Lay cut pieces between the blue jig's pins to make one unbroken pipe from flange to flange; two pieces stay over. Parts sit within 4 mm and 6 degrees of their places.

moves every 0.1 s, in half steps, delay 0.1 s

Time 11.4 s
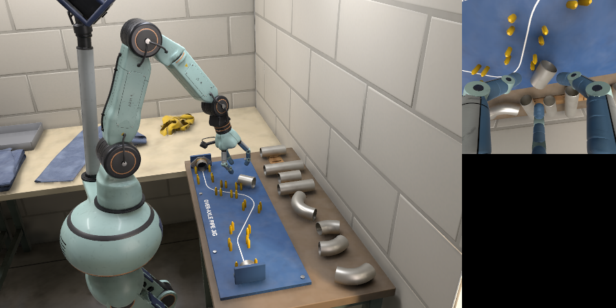C527 R501692596525597505540485591060t500462647i533519647m467519647e436566564

R514514530475454506500
R514516527467462512500
R512516526460468515500
R511516521458474519500
R509518515460480520500
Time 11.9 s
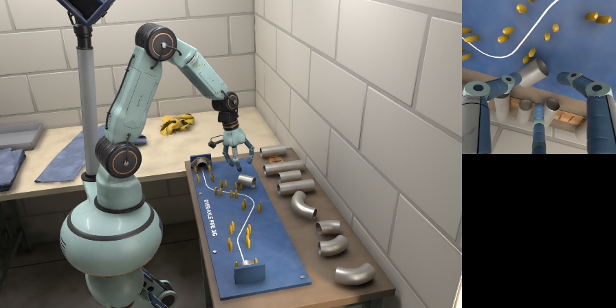C527 R505696603516598485503515599060t500462647i533519647m467519647e447574576

R507518511465486518500
R505518508473490514500
R502514504482492510500
R502510501490496505500
hold
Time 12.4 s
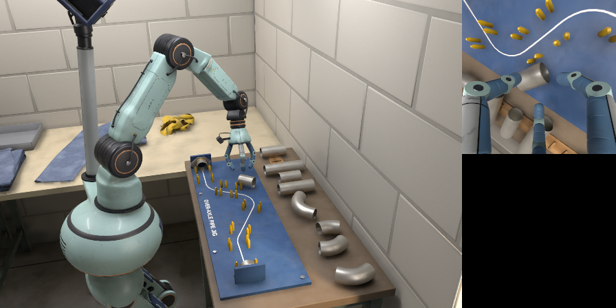C527 R506700605506592462489538592060t500462647i533519647m467519647e454582585

hold
hold
R499512494500502500500
R497528489500504500500
R500538486500504500500
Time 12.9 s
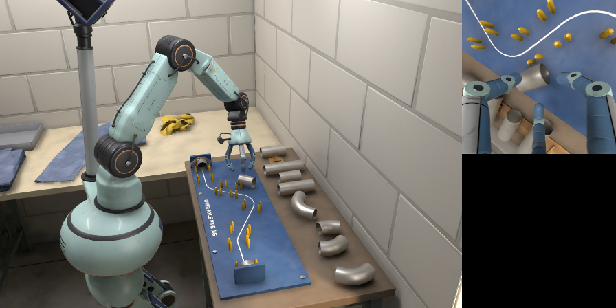C527 R506703604505592460489540591060t500462647i533519647m467519647e456584587

R501538484
R501532484
R500524488
R500518493
R500512496
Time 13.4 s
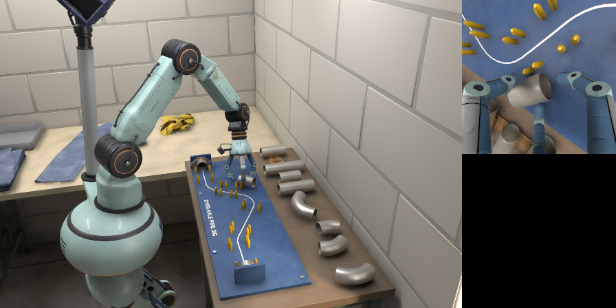C527 R506711600504592460490540591060t500462647i533519647m467519647e459587588

hold
hold
hold
Rt500505500i491495500m505497500
hold
Rt500505500i496497500
